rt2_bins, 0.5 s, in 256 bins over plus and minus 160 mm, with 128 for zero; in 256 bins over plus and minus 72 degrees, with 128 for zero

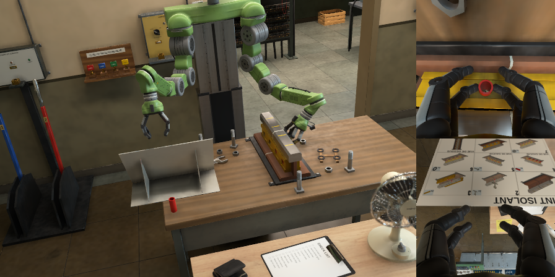R 596 -397 324, 31 -1 -95, 0 100 0, 54, tips 18 -35 147, 18 35 147, -18 35 147, -18 -35 147. L 414 255 60, -2 -62 -78, 100 -3 -1, 44, tips 19 30 146, 18 -30 146, -18 -19 145, -18 20 145. Base. Camera 2118 -329 1099, -87 9 -48, 16 98 -12

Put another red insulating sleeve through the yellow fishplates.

0 128 128 128 128 128 128 145 128 128 128 128 128 128 128 128 128 128 128 128 128 128 128 128 128 128 159 128 129 128 128 126 128 128 125 128 128 131 128 128 128 128
